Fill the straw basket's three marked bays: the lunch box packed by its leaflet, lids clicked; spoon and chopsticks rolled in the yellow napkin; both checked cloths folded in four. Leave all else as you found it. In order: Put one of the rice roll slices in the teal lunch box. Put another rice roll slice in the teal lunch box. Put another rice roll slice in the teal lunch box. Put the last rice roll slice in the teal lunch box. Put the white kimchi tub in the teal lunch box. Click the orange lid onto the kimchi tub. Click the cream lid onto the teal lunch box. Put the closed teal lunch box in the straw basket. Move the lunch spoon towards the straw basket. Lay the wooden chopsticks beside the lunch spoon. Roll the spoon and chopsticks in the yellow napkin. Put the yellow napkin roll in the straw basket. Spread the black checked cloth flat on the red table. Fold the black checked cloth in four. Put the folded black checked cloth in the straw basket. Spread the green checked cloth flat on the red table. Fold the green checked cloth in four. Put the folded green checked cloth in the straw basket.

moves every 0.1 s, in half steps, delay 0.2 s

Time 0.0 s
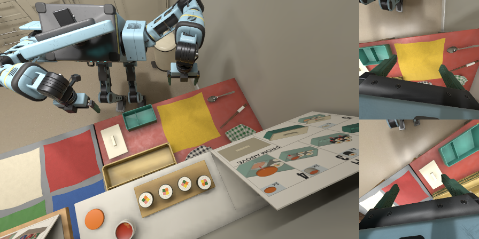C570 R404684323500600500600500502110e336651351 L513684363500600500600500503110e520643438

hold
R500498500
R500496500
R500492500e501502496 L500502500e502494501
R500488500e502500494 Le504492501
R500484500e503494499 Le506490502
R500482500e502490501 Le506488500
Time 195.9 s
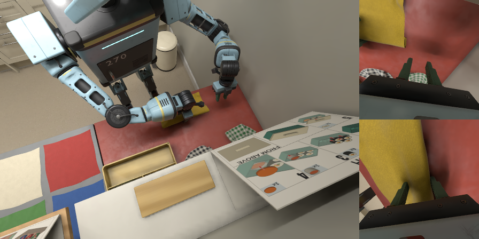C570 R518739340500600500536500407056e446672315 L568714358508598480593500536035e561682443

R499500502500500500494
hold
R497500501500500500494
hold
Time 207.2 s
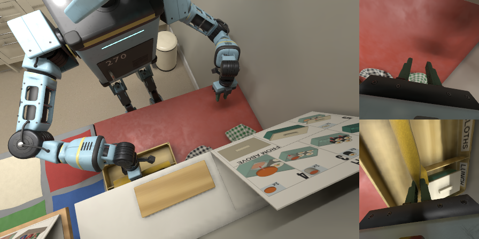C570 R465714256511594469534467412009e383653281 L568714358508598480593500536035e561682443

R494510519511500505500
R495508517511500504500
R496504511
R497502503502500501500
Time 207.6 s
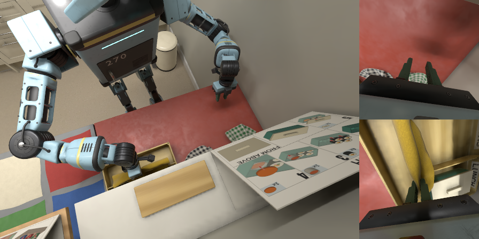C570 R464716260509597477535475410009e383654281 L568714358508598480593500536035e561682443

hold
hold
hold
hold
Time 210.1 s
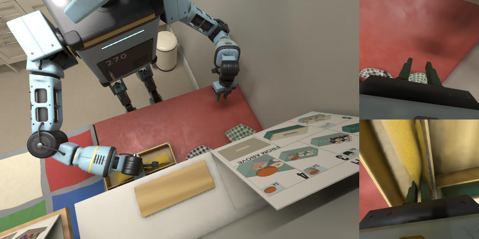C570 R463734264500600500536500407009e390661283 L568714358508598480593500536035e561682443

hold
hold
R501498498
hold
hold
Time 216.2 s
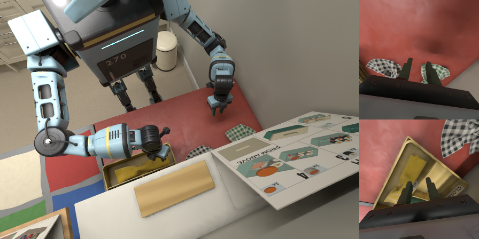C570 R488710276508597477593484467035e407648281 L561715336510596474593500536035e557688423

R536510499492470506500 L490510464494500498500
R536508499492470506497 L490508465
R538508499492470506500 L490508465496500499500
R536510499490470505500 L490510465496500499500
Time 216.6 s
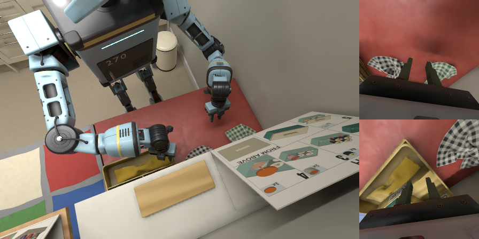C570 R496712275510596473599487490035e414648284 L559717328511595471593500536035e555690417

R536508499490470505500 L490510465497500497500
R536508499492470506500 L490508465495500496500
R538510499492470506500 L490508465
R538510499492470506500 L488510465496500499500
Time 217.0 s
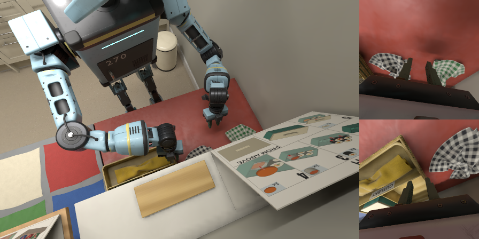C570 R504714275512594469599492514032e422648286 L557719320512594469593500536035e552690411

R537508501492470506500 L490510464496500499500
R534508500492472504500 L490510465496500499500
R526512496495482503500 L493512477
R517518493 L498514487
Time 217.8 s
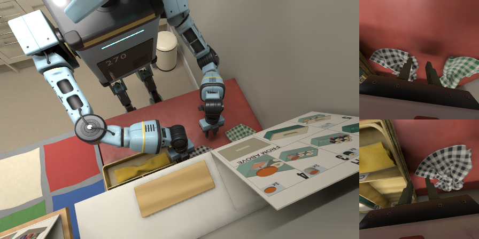C570 R517719273516593466590500544032e433650293 L554724308513593465593500536035e547691402

R506510495 L499510496
R503504499
hold
hold
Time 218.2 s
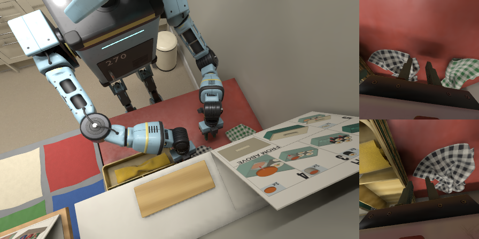C570 R519722272516593466590500544032e435652295 L553727306513593465593500536035e546692401

R504506495504496501500 L506504494503488503500
R506514487506490502497 L511508485508478507500
R509518484507488504500 L512510483512476508500
R509518484507490504497 L512510483512476508497
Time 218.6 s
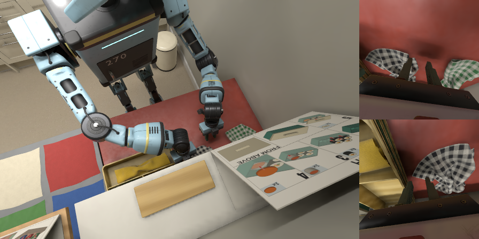C570 R519723271517593468589500546032e436652295 L554728306514594468591501541035e545692400

R508516488507490504500 L511510485512474508500
R506516487505488504500 L511510485512474508500
R509516486505488504500 L512510483511476505500
R507518485505490504500 L511510485511478505500
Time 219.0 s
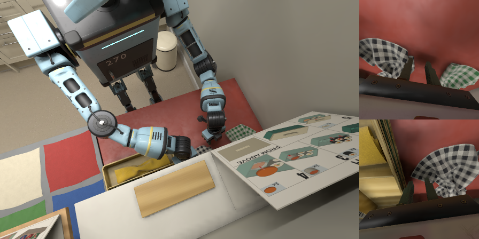C570 R521727268516595475584500554029e439655299 L557731302513597480581501558032e542689390

R505520491504494501500 L507516490507486504500
R500524494 L504520495
R498526493 L501522496
R499524496 L500522494
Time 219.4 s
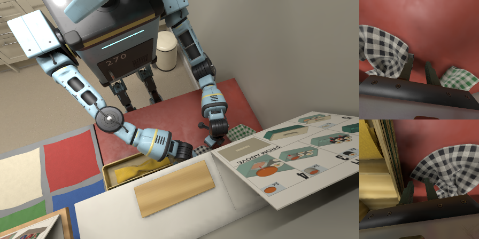C570 R522732265516597479581500559029e444657304 L558734299511599488573500569032e539685382

R501518498 L495514490
R501510498 L489506488
R499506497 L485502487
R500506500 L486502490
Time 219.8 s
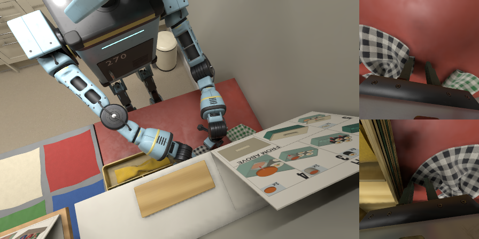C570 R522736265516596479581500559029e447660308 L558737297512599487573500568032e537685381

R502508501 L494504494
R501508503 L499506497
R499506502 L500508500
R499506497500500500497 L500506500
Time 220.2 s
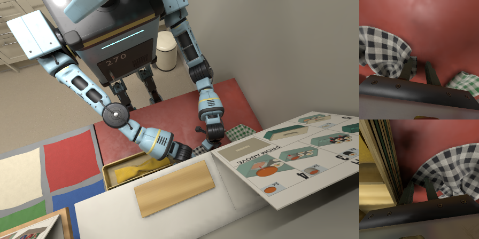C570 R522738265516596479581500559029e448661310 L556738296512599487573500568032e536684379

R499506497500500500496
R498506499499500502508 L500504500
hold
hold
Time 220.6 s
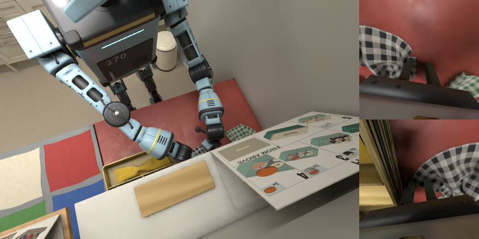C570 R522738265516596479581500559025e449661311 L556739296512598487573500568032e535684379

hold
hold
R501506503502500501497 L499504497500500500495
R503504503502500501493 L497504497500500500490
R503504503 L497504497
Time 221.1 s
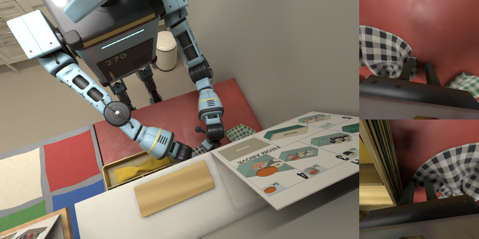C570 R522738265515596478581501559025e449661311 L556739296512598487573501568032e535684379

R503504503500500500497 L497504497501500498496
R503504503 L497504497
R503504503500500500496 L497504497502500501495
R505504504 L497504497
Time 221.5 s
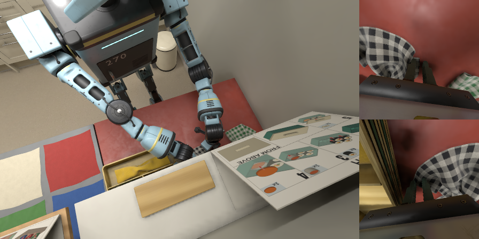C570 R523738265515597479581500559017e451661313 L555739295512598487573500568018e535684378

R505504504500500500494 L497504497500500500488
R505504506500500500494 L495504494
R505504506500500500495 L495504494
R505504506
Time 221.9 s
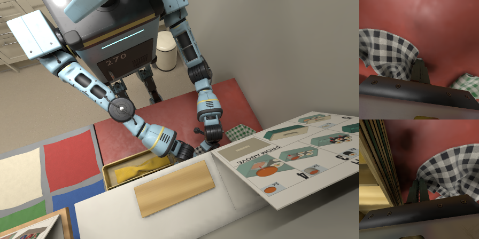C570 R523738266515597479581501559004e453661316 L554739294511598487573501568000e534684377

L499504497
Re494502492
hold
hold
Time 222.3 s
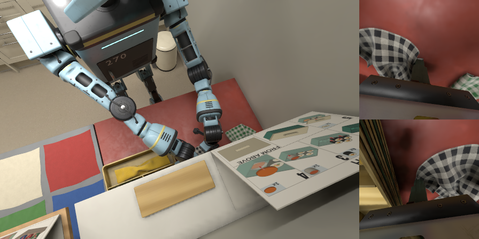C570 R524738266515596478581501559000e454661317 L553739293512598487573501568000e534684377

hold
R499494504501502498500 L503494505
R498482508499506497500 L504482508
R491474508497508497500 L505474510
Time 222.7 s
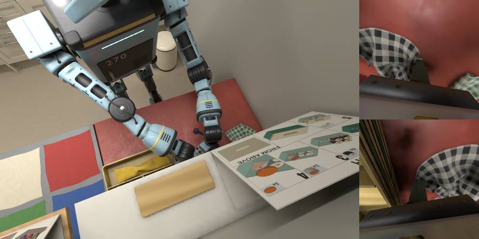C570 R524738267515596478581500559000e453661316 L553739293512598487573501568000e534684377

R492472512497506497500 L505474512
R493482510 L503484509
R498494506500502500500
hold
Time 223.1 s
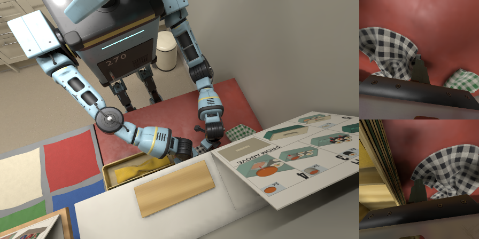C570 R523732269516596475583500555000e444658304 L554733296512598487573501568000e536685379

hold
R500502500
hold
R499504497500498500500 L502506501502496501500
R499514489502496501500 L507518498505484504500
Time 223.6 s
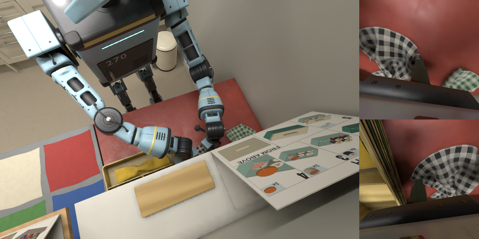C570 R523732269516596475584500554000e443657303 L554733296512598487573501568000e536684379

R498520485 L506524495505478506500
R500520492501498503500 L498518493503484505500
R503516497 L495512496503490503500
R503512499500500500500 L494510498
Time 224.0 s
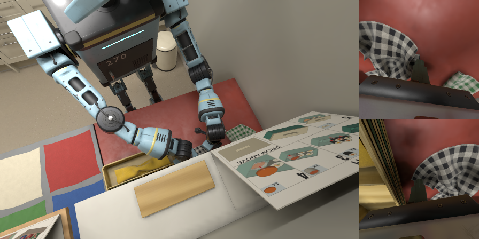C570 R523735267516596477583500556000e445659305 L555736295510599490566500575000e535683376

R500510500 L498508499501500503500
R500510500 L500508500501500503500
R497508503502504501500 L503506505501502503500
R491506516506514502500 L507506517503508503500
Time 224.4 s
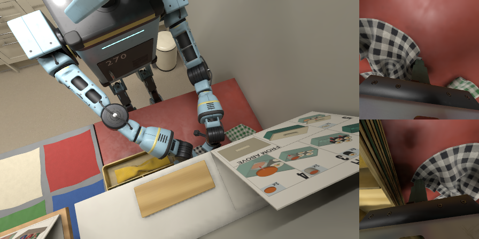C570 R523737267516596477583500556000e447660308 L554738295509599493563500578000e533682374

R484506524507522504500 L511504526503514503500
R483506528509524505500 L513504531503516503500
R481506528509524505500 L513504533503514503500
R481506528509524505500 L513504531504514501500
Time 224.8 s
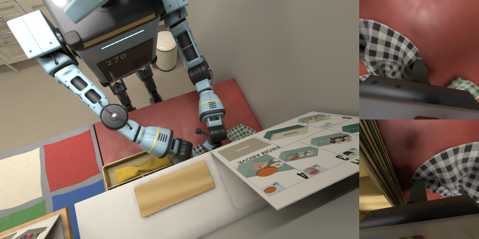C570 R521738269512597478587500549000e446660308 L555739298506600494567500574000e535683376

R483506528509526505500 L510504530503516503500
R483506528510526503500 L508504530505516504500e520504523
R482506530511526504500 L508504530506516502500
R485506529511526504500 L506504527506516502500
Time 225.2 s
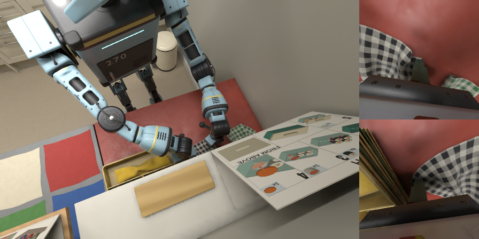C570 R518738275506598483595500532000e444660305 L558739304503600495575501566000e538686382

R485506529510526503500 L506504527505514504500
R483506528510526503500 L508504528503514503500
R487506523508522502500 L507504525503512503500
R491506514506512502500 L502504513502508501500
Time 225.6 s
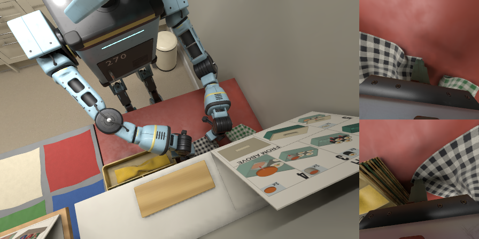C570 R515738281502599489599500513000e442660303 L559739310501600498582500557000e542686386

hold
hold
hold
R490504526502512501500 L497504522502504501500
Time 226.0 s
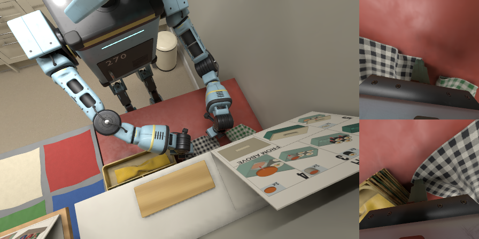C570 R513739284500600493600500502000e441661302 L560739313500600499586500552000e543687389

R480504550504524499500 L495504542502508501500
R477504560504528499500 L494504553500508500500
R475504559504528501500 L492504552500508500500
R475504561504528499500 L495504551502508501500
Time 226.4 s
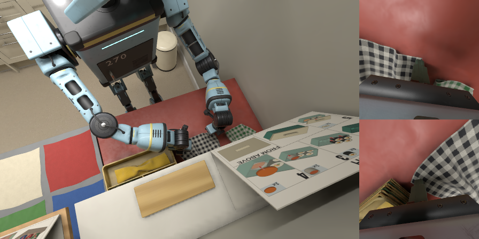C570 R511739291500600495600499491000e438661300 L559739319500600500588500548000e545689394

R477504560506528500500 L495504551502510501500
R477502560506528500500 L492504552500510500500
R477502562504526501500e482518497 L492504552500508500500
R477502560504516501500 L489504555502506501500
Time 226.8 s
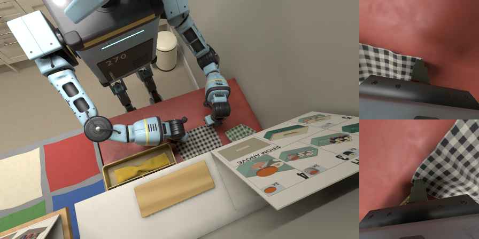C570 R506739304500600498596499470000e433663297 L558739330500600500591500542000e547693405

R479502561502508501500 L485504556
R479502561 L480504557
R480502559 L480504559499502502500
R478502558502502501500 L482504559
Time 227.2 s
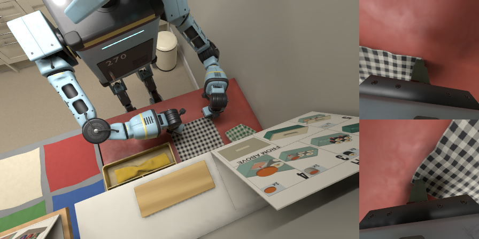C570 R502739318500600499592500460000e430666296 L555739342500600500592500539000e549695417

R477502560 L482504559
R480502559500502500500 L480504559502500501500
R482502559500502500500 L482504557502502501500
R482502559500502500500 L482504557
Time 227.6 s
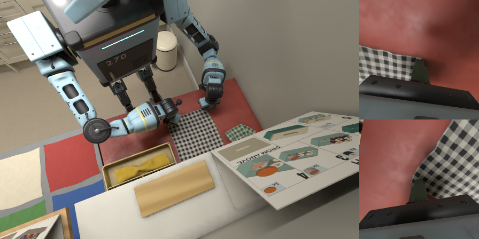C570 R497739330500600500591500459000e429668297 L551739354500600499592500538000e549696430

R480502559502502501500 L480504559
R480502559502502501500 L480504559502502501500
R481502555 L481502555
R489502534499502502500 L489502534
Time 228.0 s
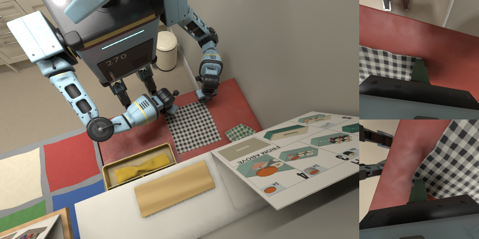C570 R493739343500600500590500457000e430670299 L548739367500600499593500537000e550695442

R496502511
hold
hold
R501488496500504500500 L501488498500506500500
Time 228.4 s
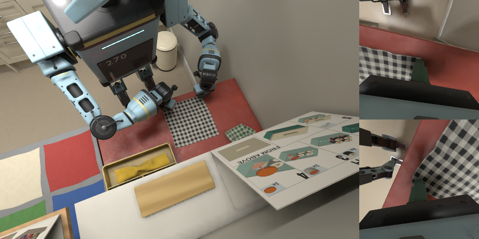C570 R491739350500600500590500456000e432672302 L546739373500600500593500536000e550693449

R502474494500508500510 L502476494500514500510
R505476489500512500507 L504478487500522500507
R505488483500516500506 L505488483500530500503
R506494481500518500500 L506492481500536500500
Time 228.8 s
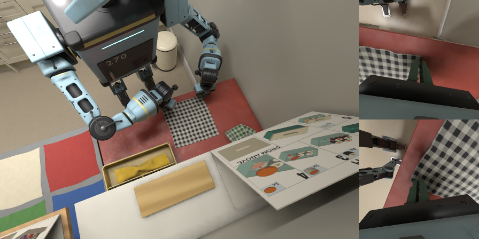C570 R491735349500600500588500453010e432671301 L546736372500600500596500529010e551692448

R508492481500518500505 L506492481500536500505
R508492481500516500500 L506494481500536500500
R506494481500516500505 L506494481500534500505
R506494481500518500500 L506492481498534499500
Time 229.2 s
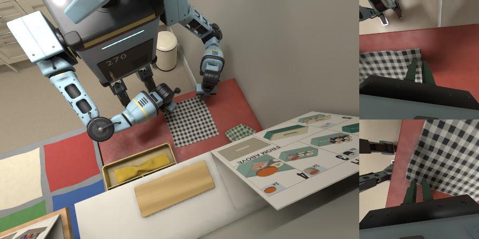C570 R493734345500600500581500441015e431670300 L547734367500600500600500503015e554690444

R506494481500518500505 L506492481498536499505
R508494481500516500500 L505494483500536500500
R507494483500516500505 L505494483500534500505
R505492483500518500500 L506492481501534498500
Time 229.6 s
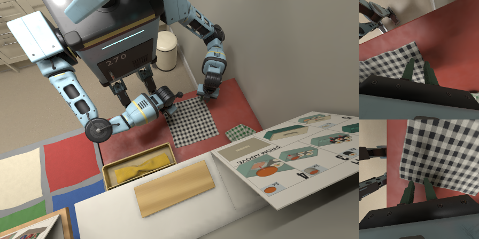C570 R494732340500600500573500431025e430670299 L549732363500600500597500476025e557688440

R506494481500518500500 L506492481501536498500
R508498481500516500500 L506498479500534500500
R508502481500514500503 L507502477500532500503
R506502481500514500500 L507502477498530499500
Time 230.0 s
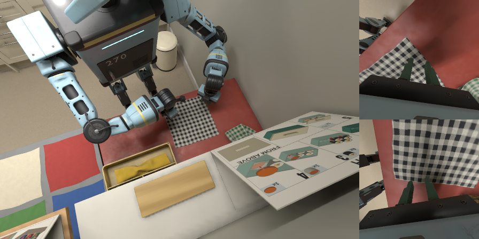C570 R495731336500600500563500422030e429669298 L550731359500600500587500451030e559686435

R506502481500516500500 L506502479498530499500
R505504483500516500500 L506502479500532500500
R506504481500514500503 L507504477500532500504
R508502481500514500500 L507504477500530500500
